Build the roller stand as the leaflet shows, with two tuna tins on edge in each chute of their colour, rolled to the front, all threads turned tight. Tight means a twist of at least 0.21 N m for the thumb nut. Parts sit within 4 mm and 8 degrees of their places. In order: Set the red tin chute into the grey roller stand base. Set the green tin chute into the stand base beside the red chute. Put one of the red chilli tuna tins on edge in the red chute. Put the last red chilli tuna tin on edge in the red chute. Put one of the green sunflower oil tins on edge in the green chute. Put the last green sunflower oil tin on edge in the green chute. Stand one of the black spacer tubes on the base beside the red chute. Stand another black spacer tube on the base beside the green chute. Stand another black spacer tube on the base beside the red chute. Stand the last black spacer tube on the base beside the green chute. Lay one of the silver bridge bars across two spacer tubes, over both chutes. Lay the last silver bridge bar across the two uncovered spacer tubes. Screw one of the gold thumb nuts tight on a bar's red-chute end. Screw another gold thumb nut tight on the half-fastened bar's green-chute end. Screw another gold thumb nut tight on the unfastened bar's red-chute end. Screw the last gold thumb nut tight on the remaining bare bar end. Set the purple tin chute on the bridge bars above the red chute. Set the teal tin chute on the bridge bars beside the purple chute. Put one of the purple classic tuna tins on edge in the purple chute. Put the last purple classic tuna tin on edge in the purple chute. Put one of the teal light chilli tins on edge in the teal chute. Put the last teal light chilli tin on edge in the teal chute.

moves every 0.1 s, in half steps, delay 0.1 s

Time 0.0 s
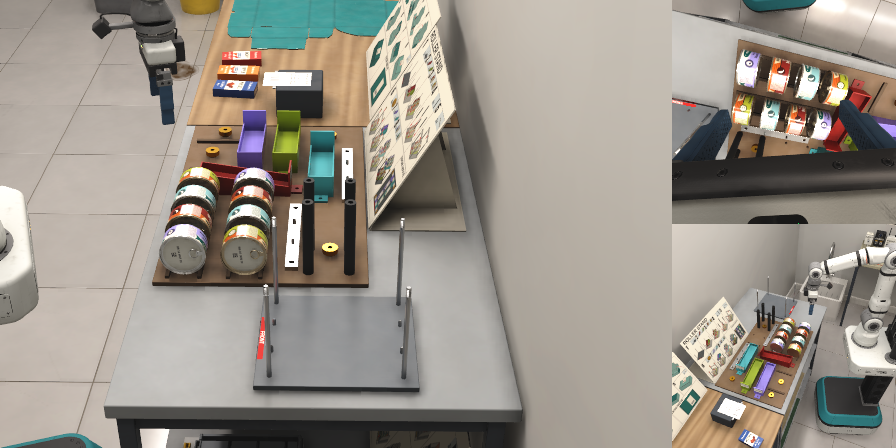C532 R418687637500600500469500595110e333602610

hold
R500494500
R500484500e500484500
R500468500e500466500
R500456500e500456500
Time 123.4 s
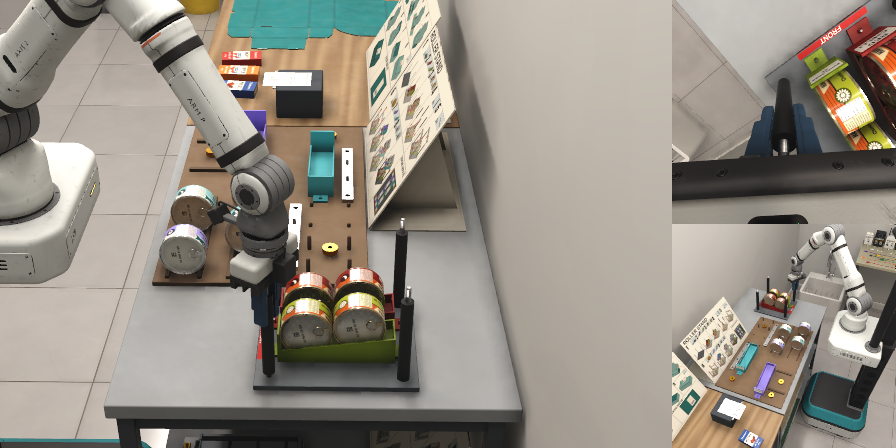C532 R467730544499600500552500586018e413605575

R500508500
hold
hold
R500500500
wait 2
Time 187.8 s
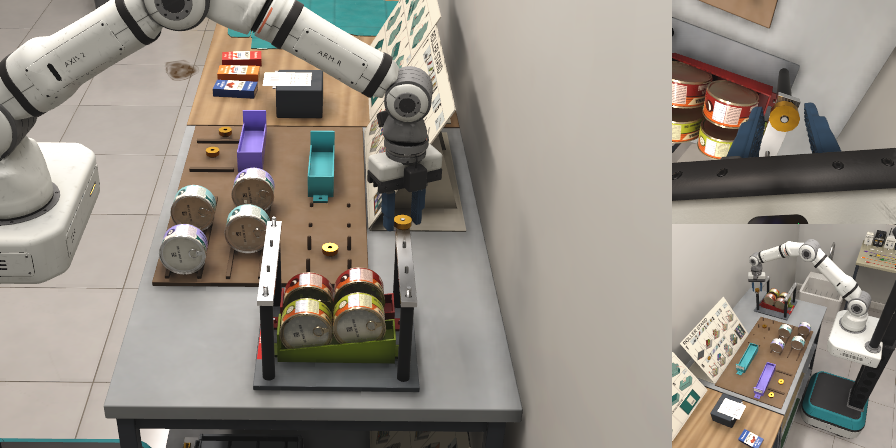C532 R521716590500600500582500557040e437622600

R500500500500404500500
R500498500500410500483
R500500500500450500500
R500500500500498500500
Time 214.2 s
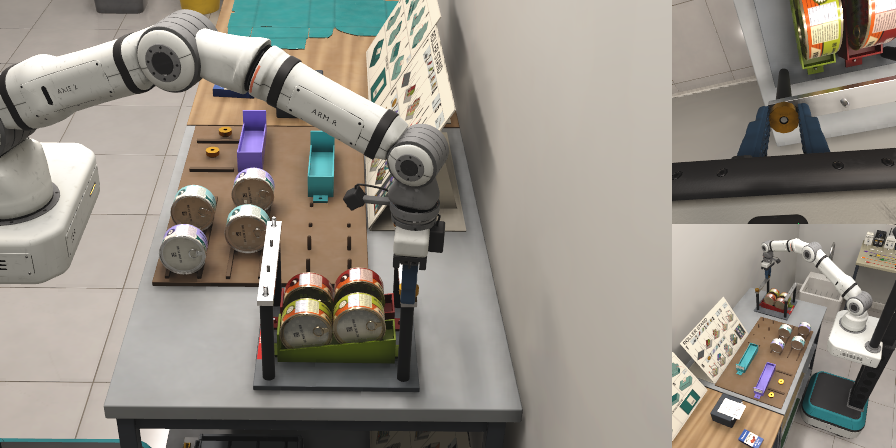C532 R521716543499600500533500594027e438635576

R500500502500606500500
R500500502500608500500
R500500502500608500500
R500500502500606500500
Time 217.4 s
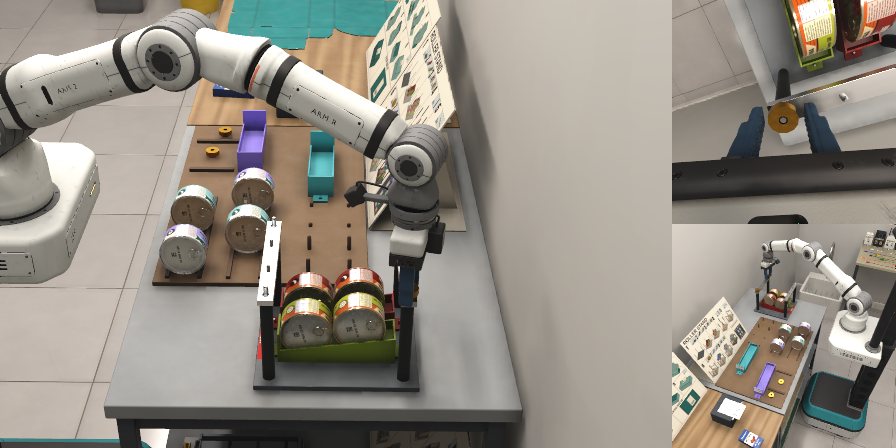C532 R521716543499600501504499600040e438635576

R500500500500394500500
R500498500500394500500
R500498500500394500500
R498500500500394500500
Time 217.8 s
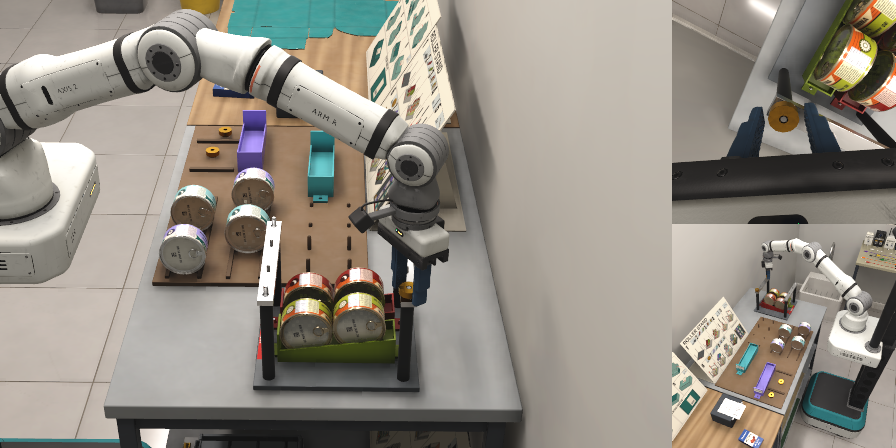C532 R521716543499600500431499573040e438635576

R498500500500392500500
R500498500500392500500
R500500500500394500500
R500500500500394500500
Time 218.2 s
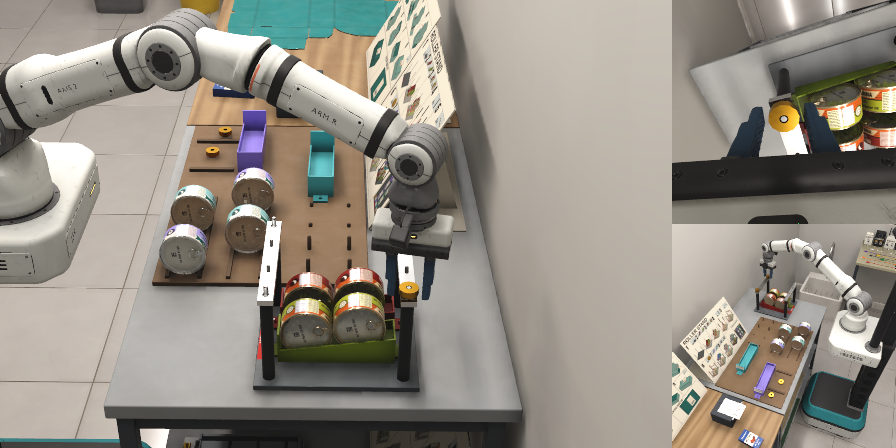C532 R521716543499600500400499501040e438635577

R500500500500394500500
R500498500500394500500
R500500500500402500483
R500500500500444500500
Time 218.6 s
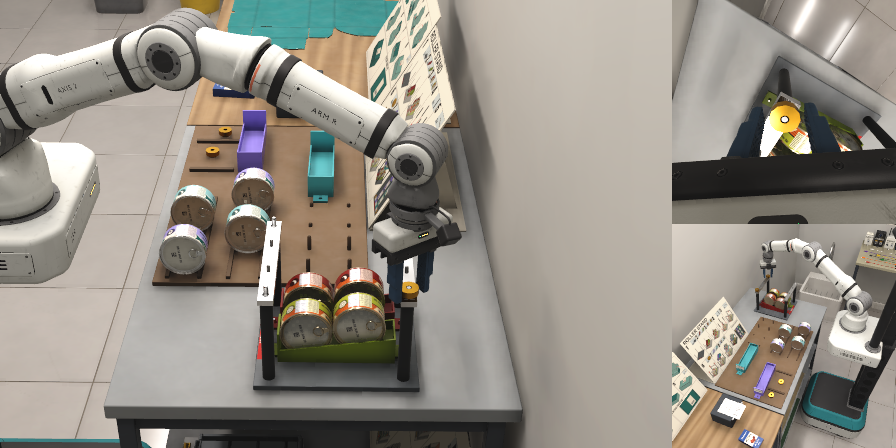C532 R521716543499600500428499431040e438635577

R500500500500488500500
hold
hold
hold
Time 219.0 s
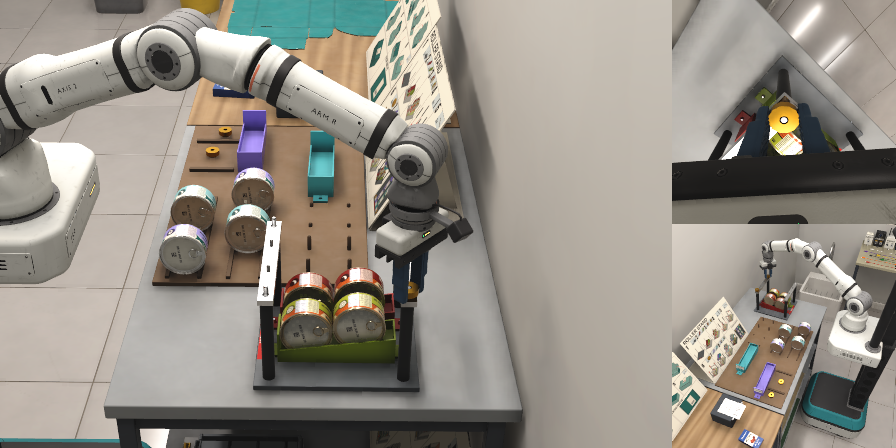C532 R521717543499600500432499427027e438635577

R500498502500502500495
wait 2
R500498502500544500500
R500498502500590500500
R500498502500606500500
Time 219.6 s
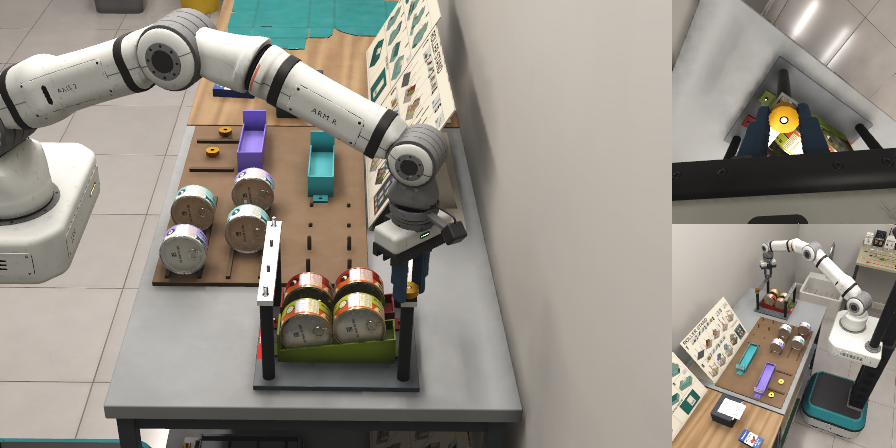C532 R521717543499600500412499452027e438635577

R500500502500608500500
R500498502500608500500
R500498502500608500500
R500498502500608500500
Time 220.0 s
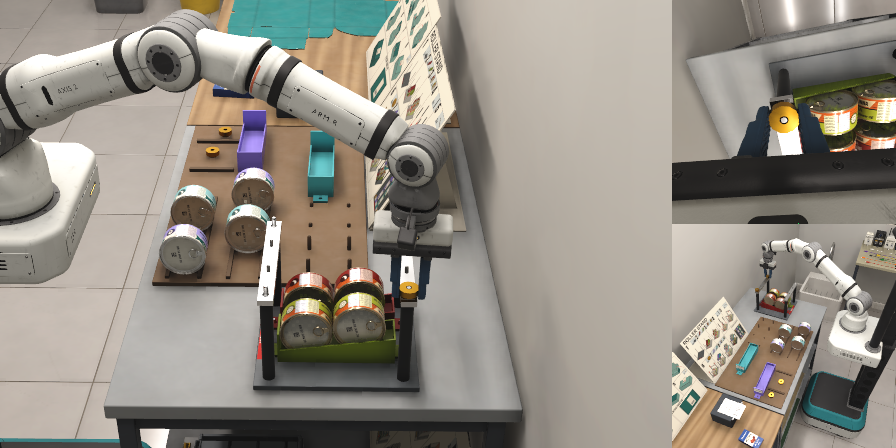C532 R521717543499600500404499529027e438635576

R500498502498610500500
R500498502498610500500
R500498502500608500500
R500498502500606500500
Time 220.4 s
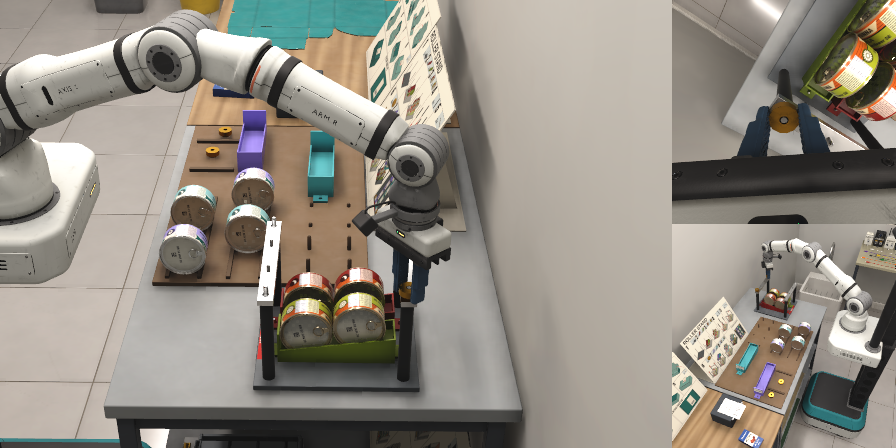C532 R521717543499600500465499594027e438635576

R500500502500606500500
R500500502500606500500
R500500502498606500500
R500498502498608500500
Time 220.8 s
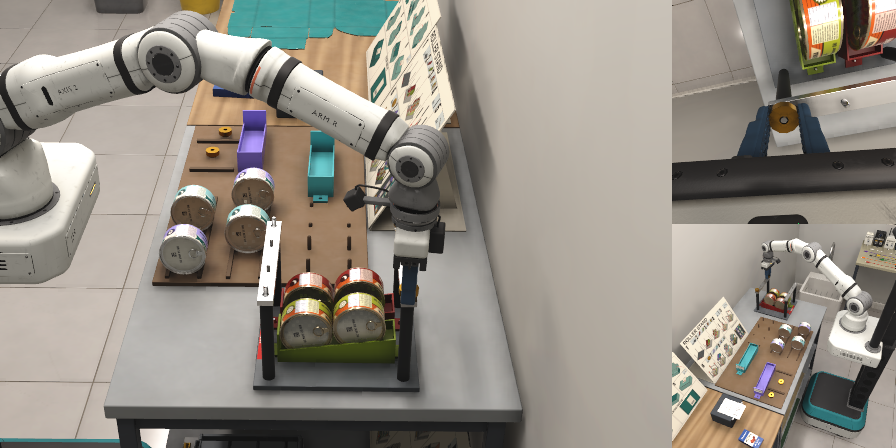C532 R521717543499600501533500595027e438635576

R500498502500608500500
R500498502500606500500
R500498502498606500500
R500498502498606500500
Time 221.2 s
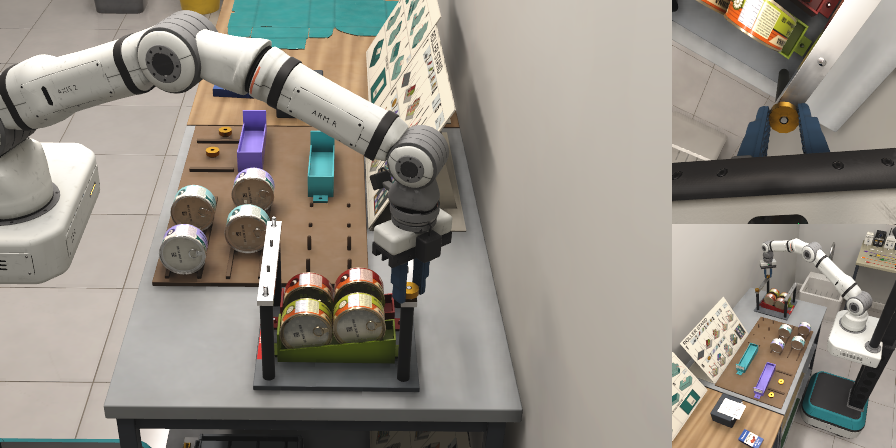C532 R521717543499600501591500542027e438635576

R500498502500606500500
R500498502500608500500
R500498502500608500500
R500498502500606500500
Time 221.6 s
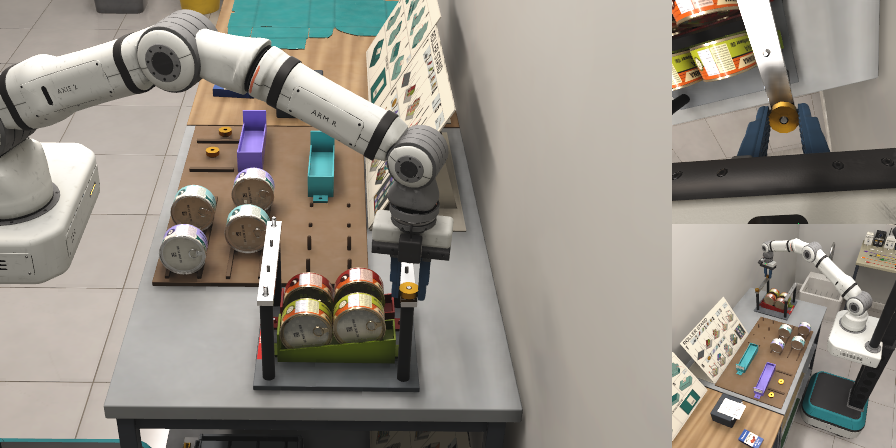C532 R521717543499600501593501464027e438635576

R500498502498606500500
R500498502498606500500
R500498502500606500500
R500498502500608498500
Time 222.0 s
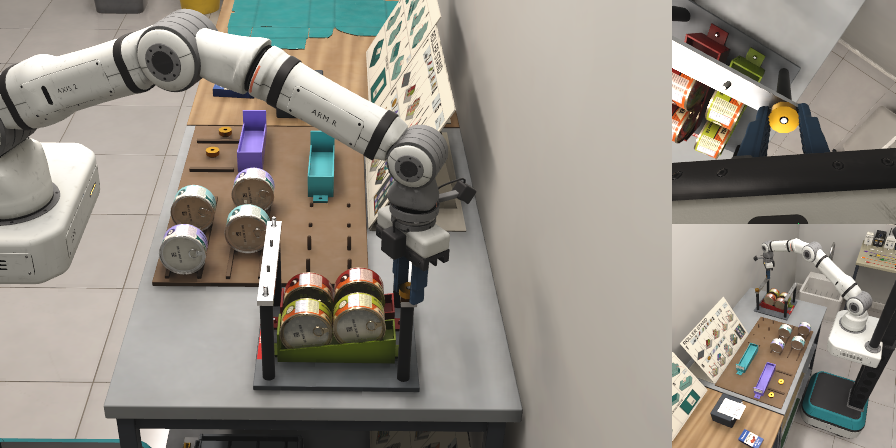C532 R521717543499600500540501408027e438635576

R500498502500600500513
R500498502500556500500
R500498502500504500500
R500498502500452500500
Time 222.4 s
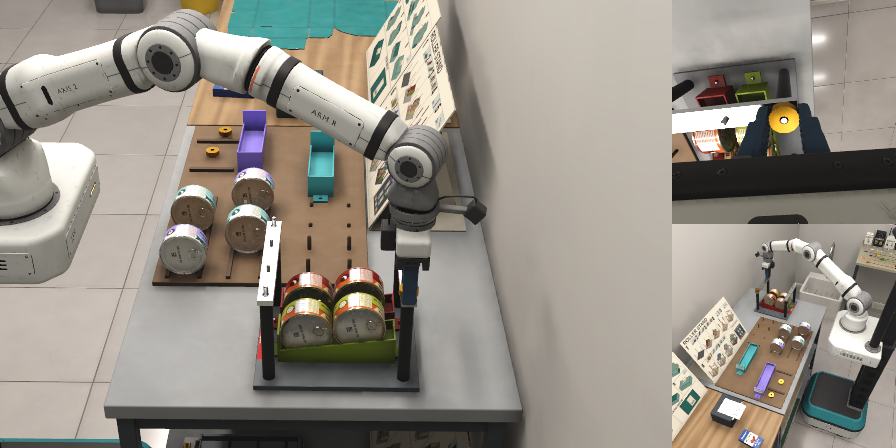C532 R521717543499600501499501400037e438635576

R500500500500416500500
R500500500500400500500
R500500500500398500500
R500500500500398500500
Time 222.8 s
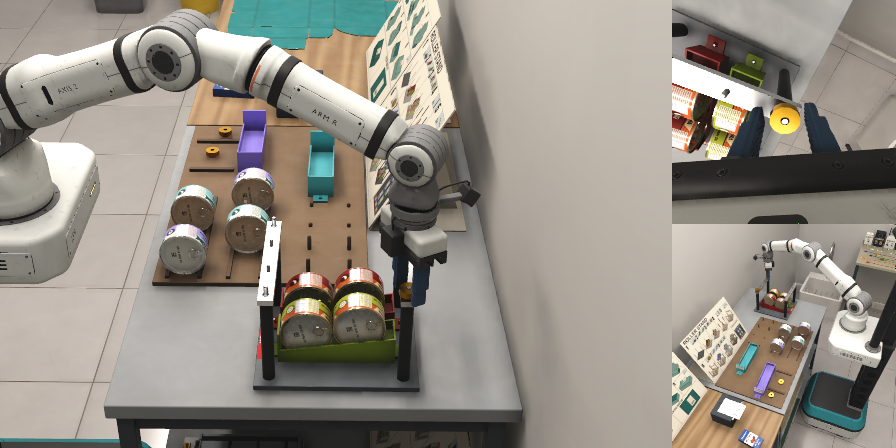C532 R521717543499600500563501422040e438635577

R498500498502398500500
R498500500502398500500
R500498500500396500500
R500498500500396500500
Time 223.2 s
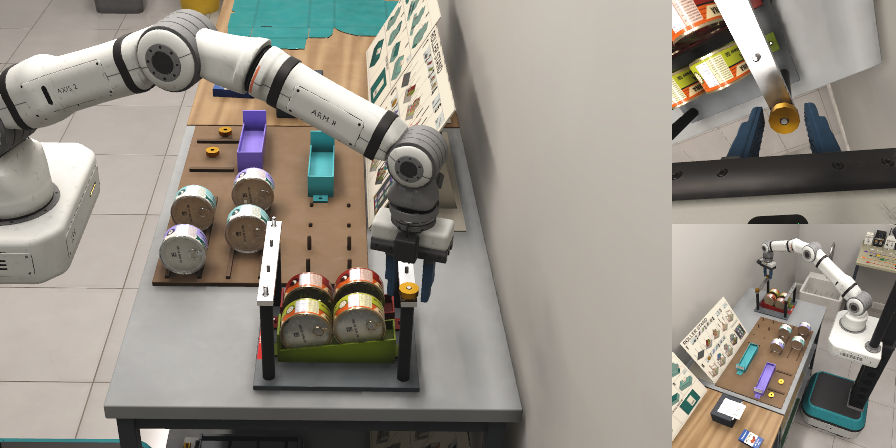C532 R521717543499600500599501488040e438635576

R500500500500398500500
R498500500502398500500
R500498500502398500500
R500498500500398500500
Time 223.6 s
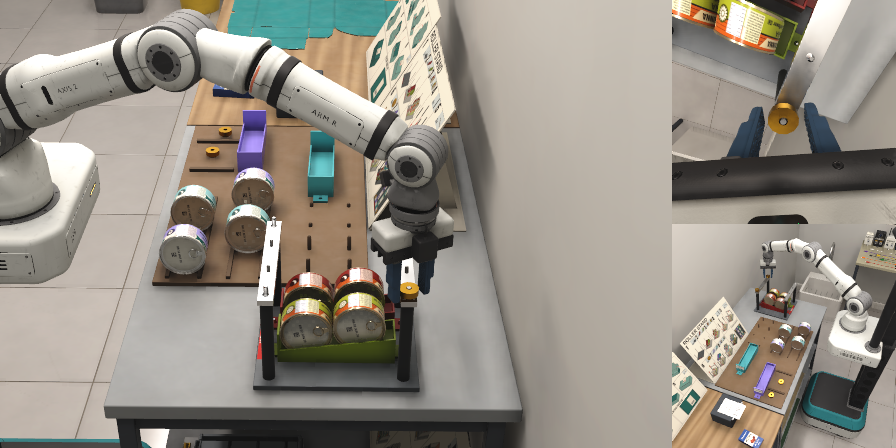C532 R521717543499600501580500560040e438635576

R498500500500398500500
R498500500500396500500
R500500500500396500500
R500500500500398500500
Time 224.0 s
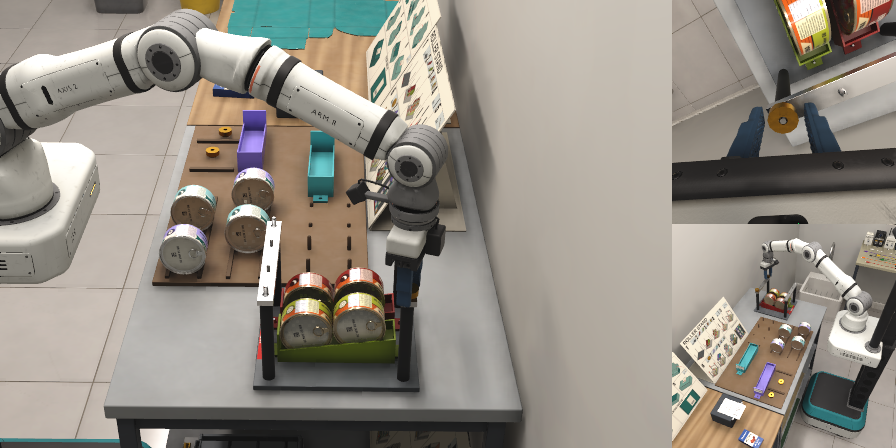C532 R521717543499600501515500599040e438635576

R500500500500398500500
R500498500500398500500
R500498500500406500483
R500500500500446500500
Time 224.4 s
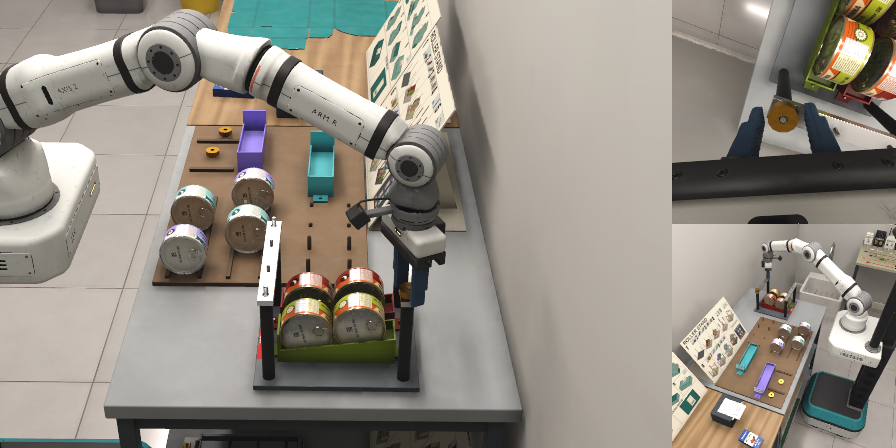C532 R521717543499600500444499583040e438635576

R500500500500494500500
R498500500500546500500
R498500500500584500500
R500498500500600500500
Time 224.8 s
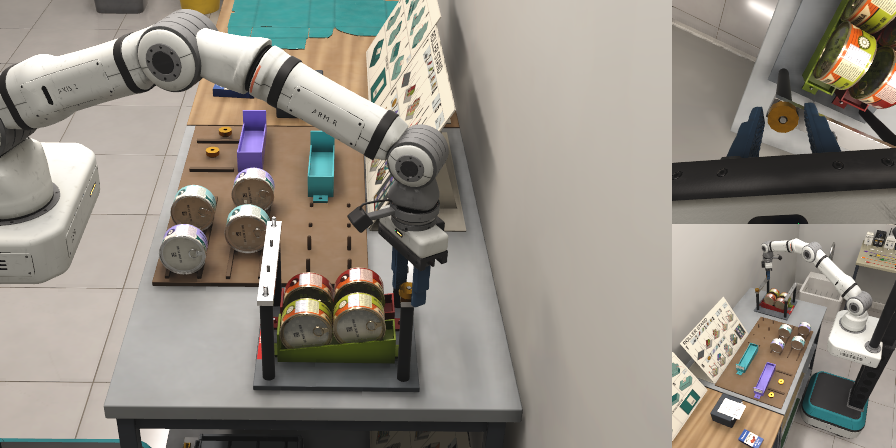C532 R521717543499600500467499594037e438635576

R500498500500604500500
R498500502500604500500
R498500502500602500500
R500500502500602500494
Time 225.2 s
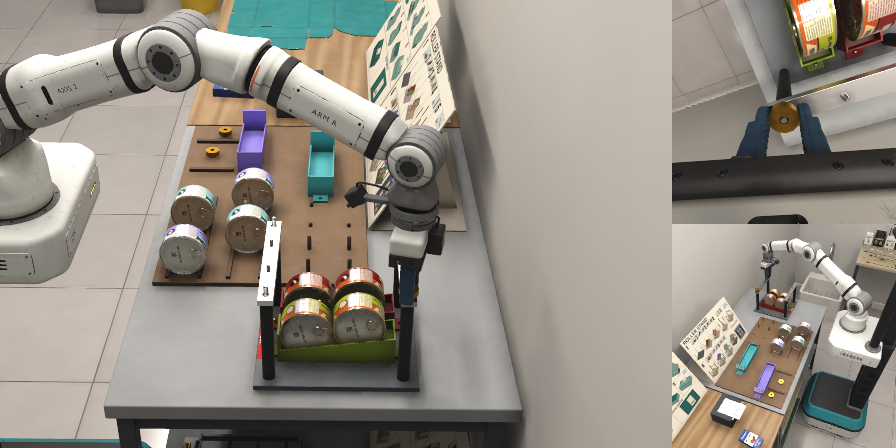C532 R521717543499600500542500591028e438635576

R500500502500602500500
R500498502500602500500
R500498502500604500500
R500498502500604500500
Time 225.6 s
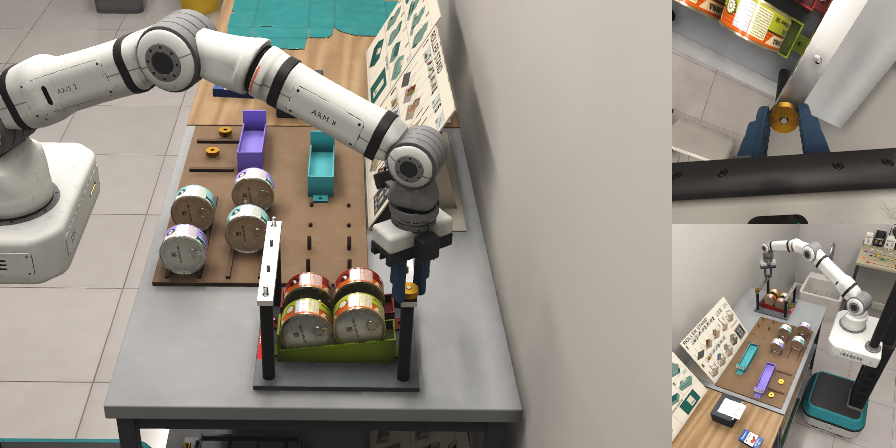C532 R521717543499600501594500535027e438635576

R500498502500604500500
R500500500500496500500
hold
hold
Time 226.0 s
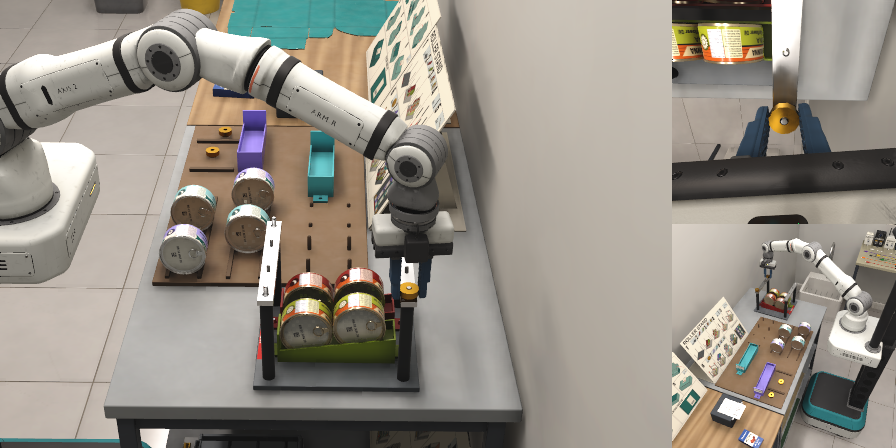C532 R521717543500600501598500519028e438635576

hold
hold
R500500500500504500492
R500498500498510500500
R500498500498514500500
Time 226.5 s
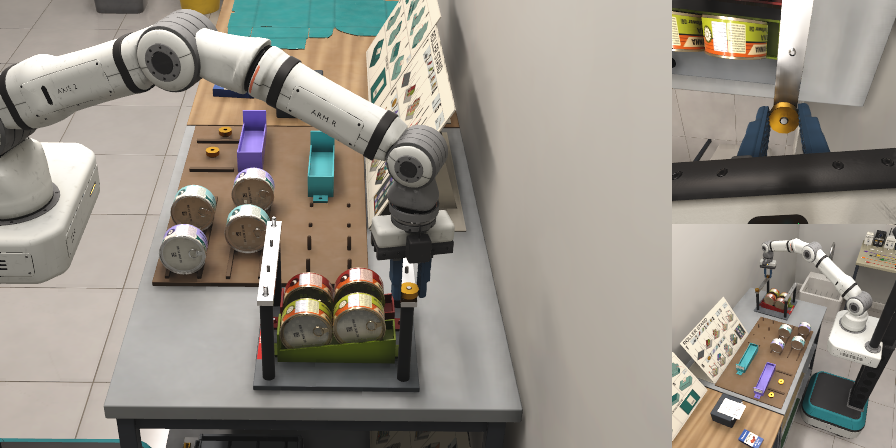C532 R521717543499600500599501517027e438635576

R500498500500516500500
R500498500500514500500
R500498500500510500500
R500498500500508500500
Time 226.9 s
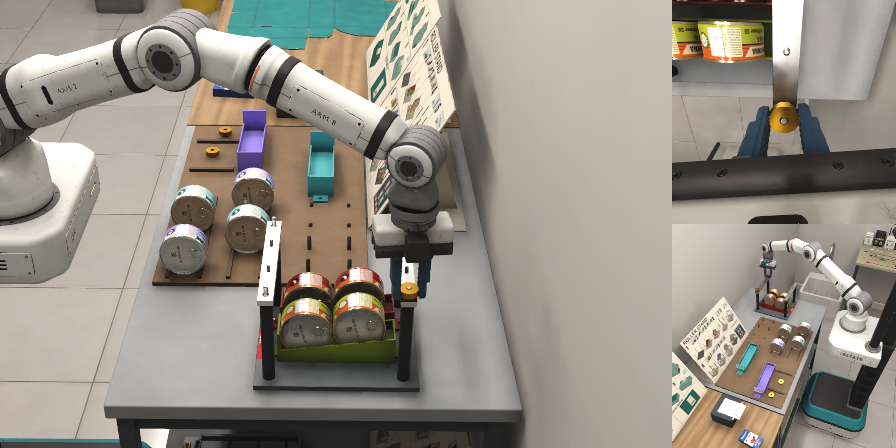C532 R521717543499600500599501510027e438635576

R500500500500500500500
hold
hold
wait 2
R500500500500500500513
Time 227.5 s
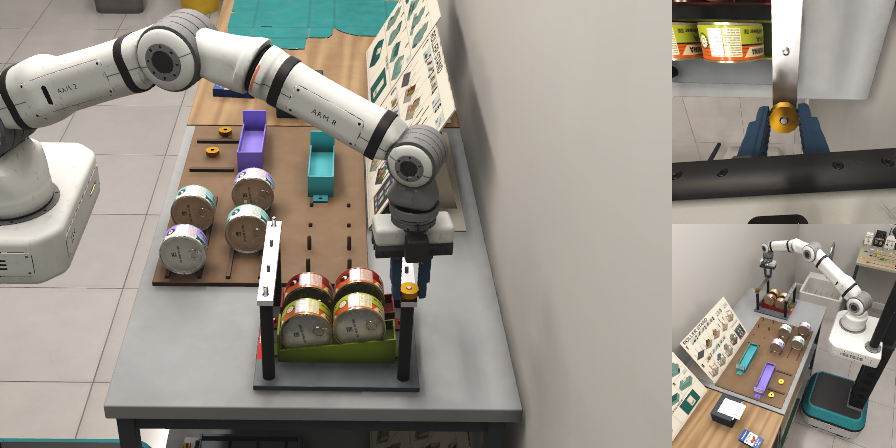C532 R521717543499600500600501510027e438635576

hold
hold
hold
hold
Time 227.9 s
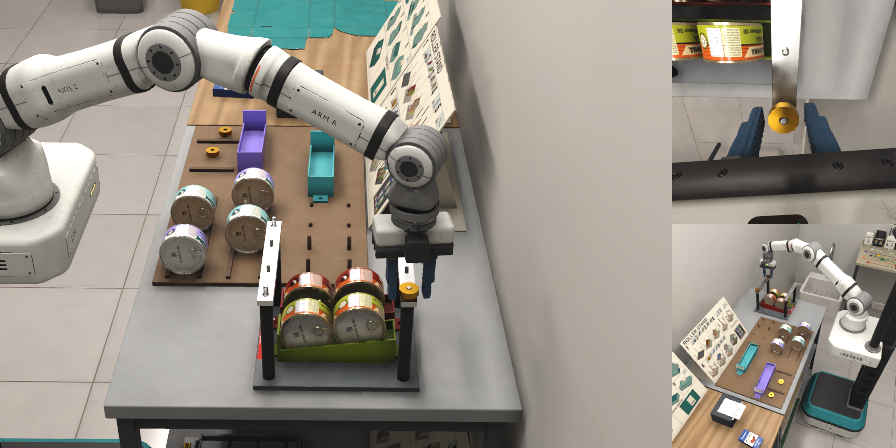C532 R521717543499600500600501510040e438635576

hold
R498474502
R495452510500496500500
R483458537500488500500
R472482564500480500500
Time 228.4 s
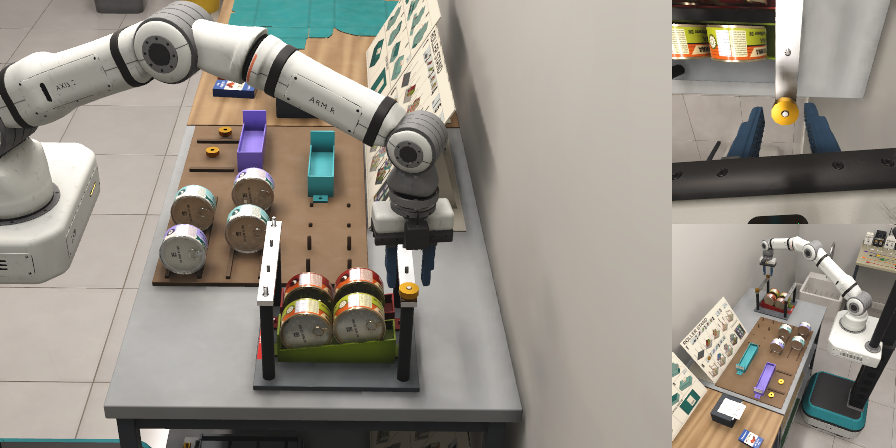C532 R518710548499600500599500516040e436629579

R464502587500474500500
R459510597500470500510
R457514599500468500500
R457514601500468502500
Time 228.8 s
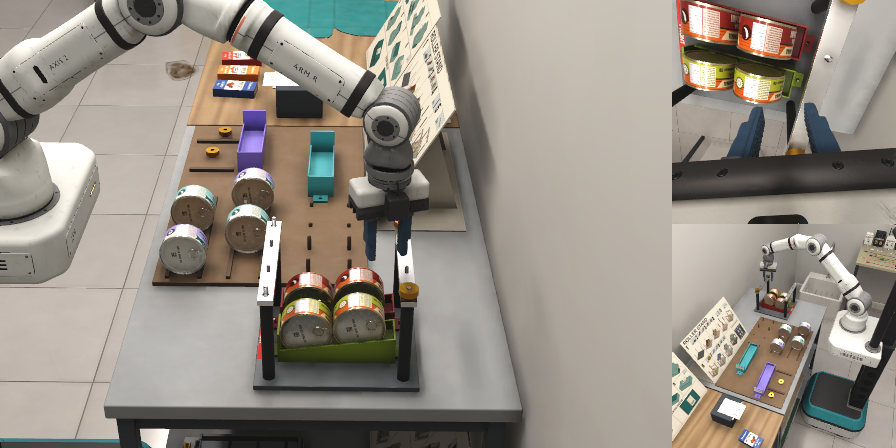C532 R510712566500600500594500535045e429615589

R459516601502468502500
R459516601502468500500
R457516599500468500500
R457514601500468500500
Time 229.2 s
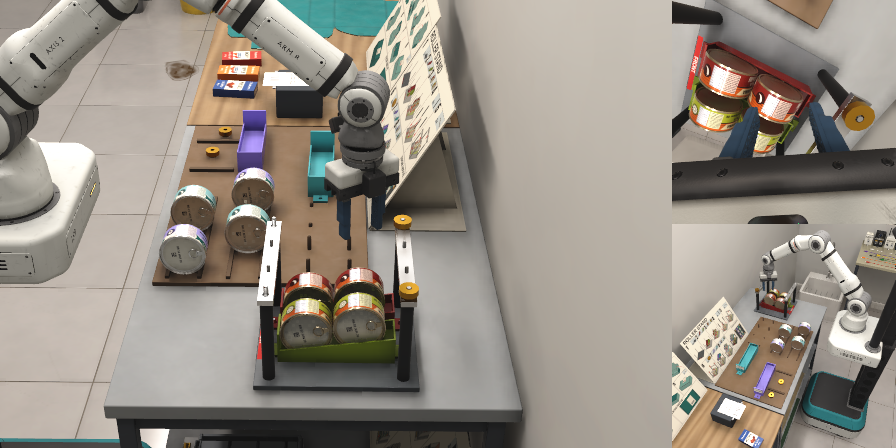C532 R501716588500600500583500556050e424607600

R457514601502468500500
R457516599502468502500
R457516599500470502500
R459516601500470500500
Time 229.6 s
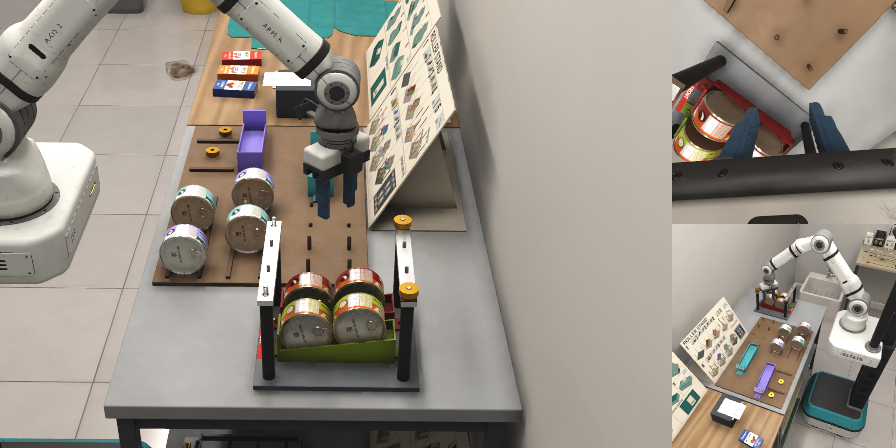C532 R491719610499600500567501574050e420602610

R459514601502468500500
R457516601502468500500
R457516601500468500500
R457516601500468500500
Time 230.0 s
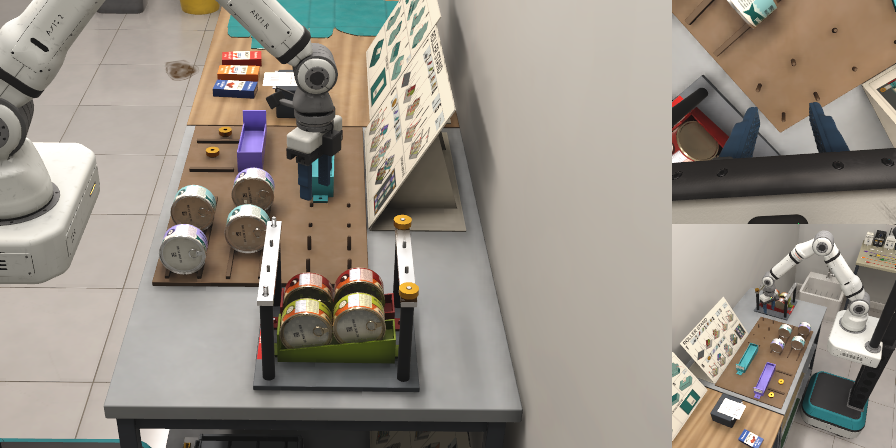C532 R482723632500600500547500588050e416600621

R457516599502468502500
R457516599502470502500
R457516601500470500500
R457516601500468500500
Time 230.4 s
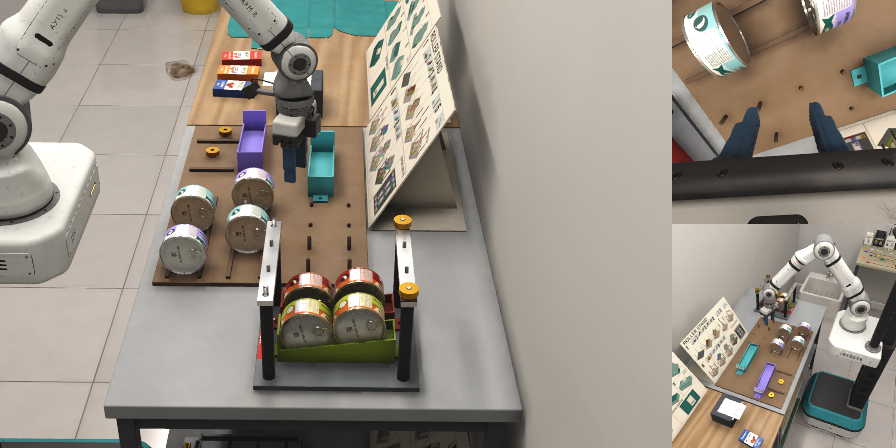C532 R472726654500600499525501597050e413600632

R457516601502468500500
R459516599502468500500
R459514599502468500500
R457514601500468500500
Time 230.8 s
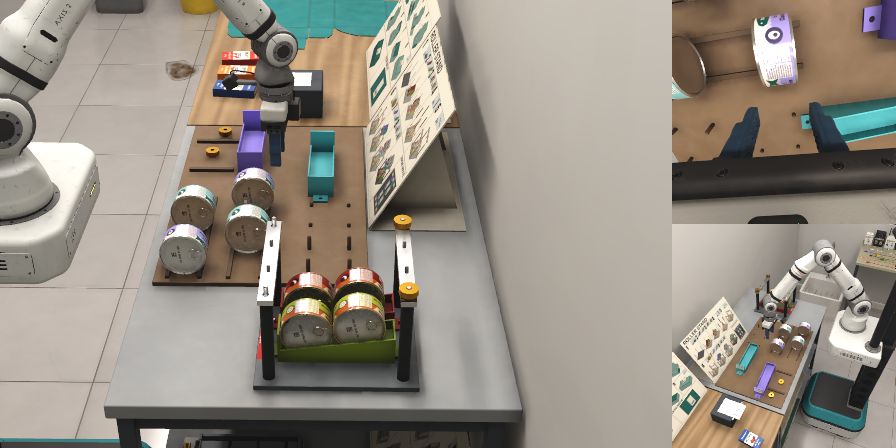C532 R463730675500600500501500600050e410602644

R457516601500470500500
R457516599502470502500
R457516599502468502500
R457516599500468500500
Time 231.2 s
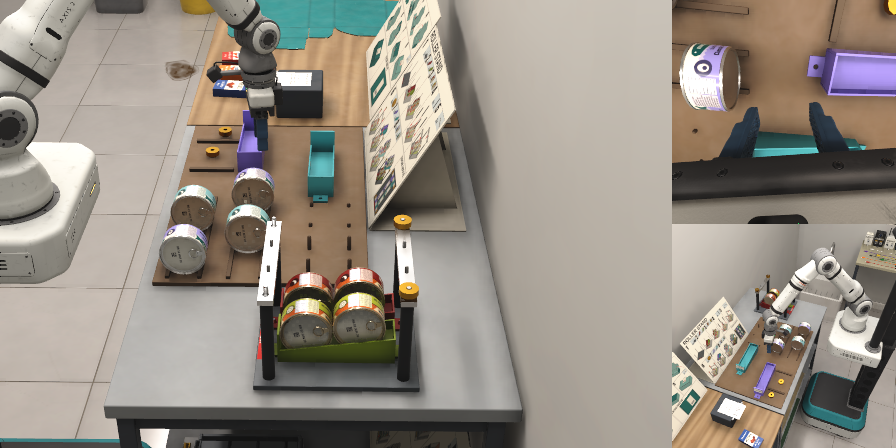C532 R453733697499600500477500597050e407606657

R457516601500468500500
R457516601502468500500
R459516599502468500500
R459516599502470500500
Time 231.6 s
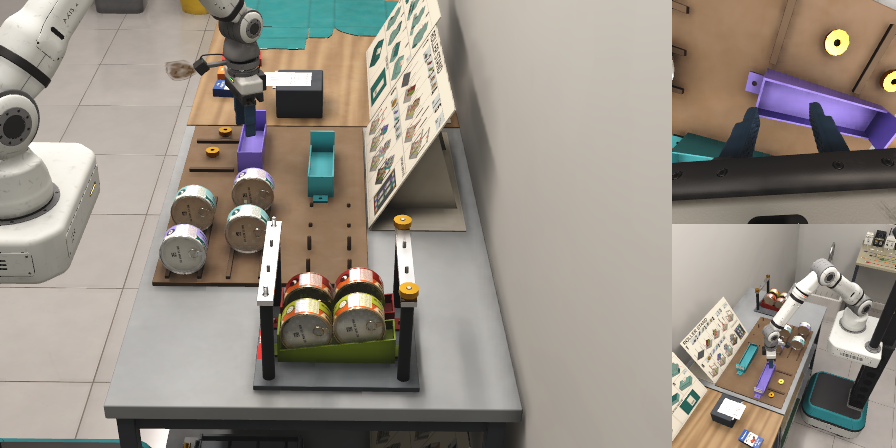C532 R444737719500600500454500589050e403613669

R457516601502470500500
R457516599500468500500
R459516595500470500500
R464518585502474500500
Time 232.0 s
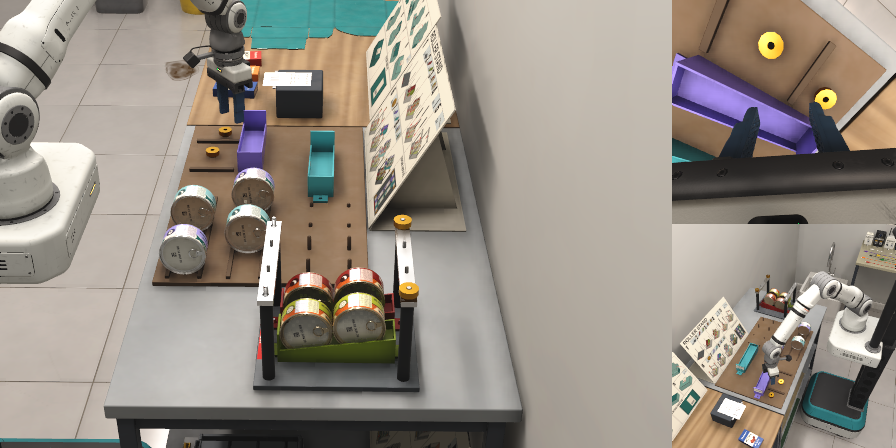C532 R435740740500600499435500576050e398621681

R476524556502482502500
R488530529500490502500
R497520510500496500500
R498506504
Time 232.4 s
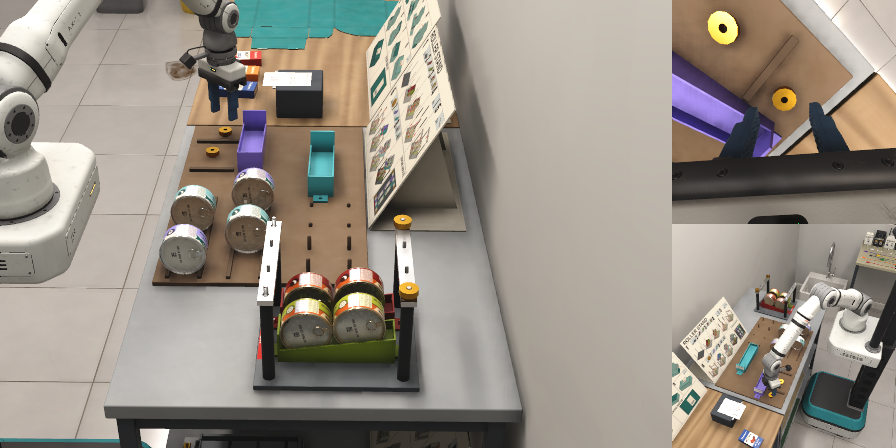C532 R431746749499600499428500569050e397628687

hold
hold
R500504498500492500493
R500506498500484500500
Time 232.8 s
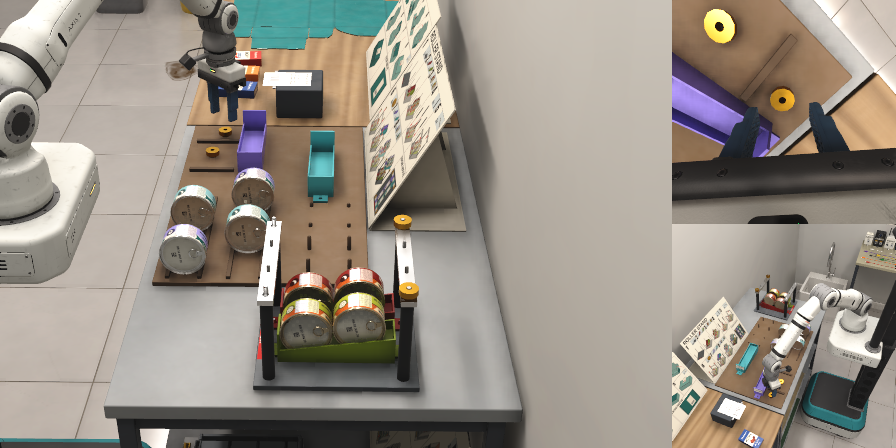C532 R431746749500600500426500568050e397628687

R500510498500478500500
R502512500502472500500
R500514500502474500500
R500514500500480500500
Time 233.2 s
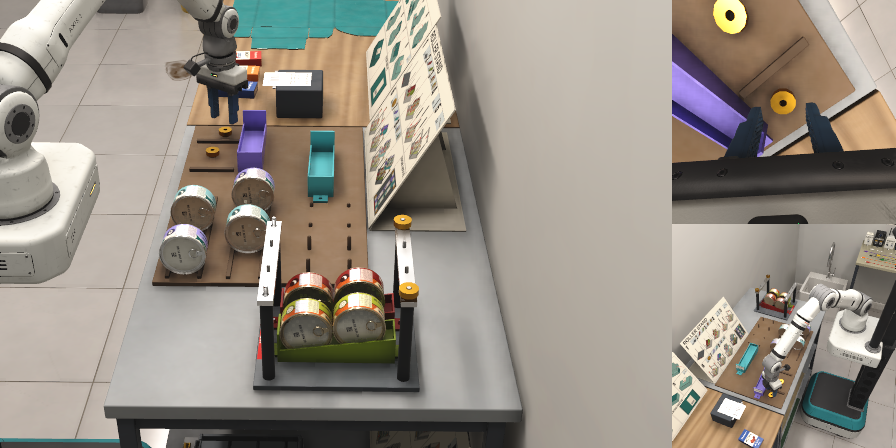C532 R431749749500600500414499552043e397629687

R500524500
R500532500500496500500
R500528498
R500516500
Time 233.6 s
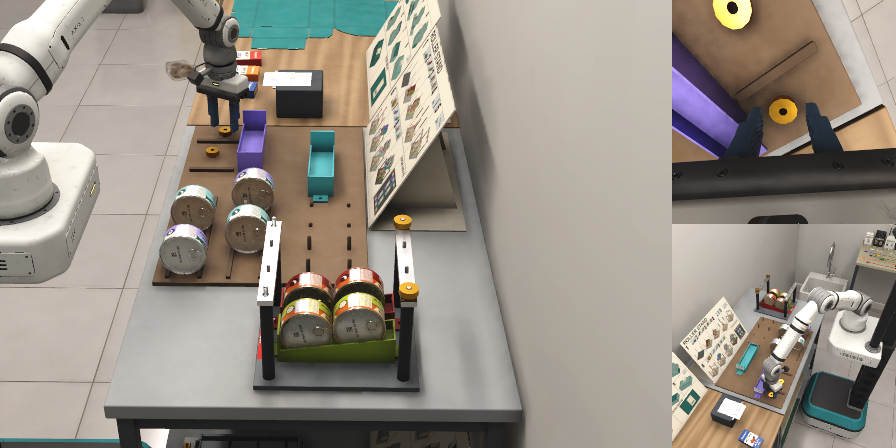C532 R431754749499600500413499548043e398633689

R500508500
hold
hold
R500498500500500500480
hold
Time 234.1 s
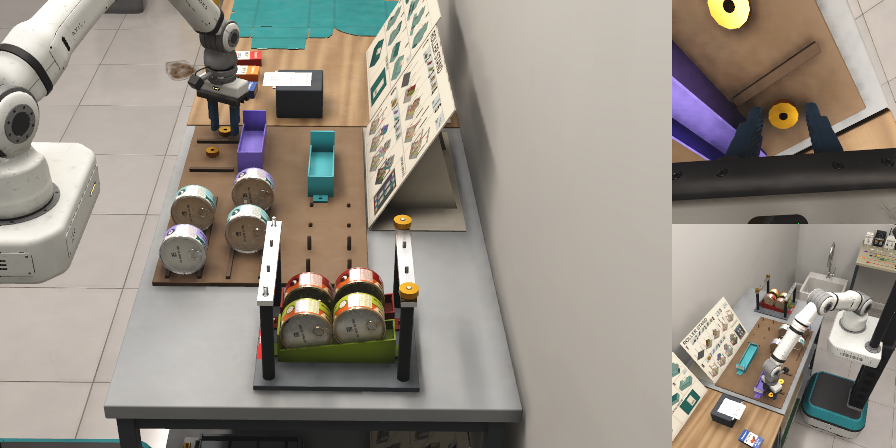C532 R431755749500600500413499549043e399634689

hold
hold
hold
hold
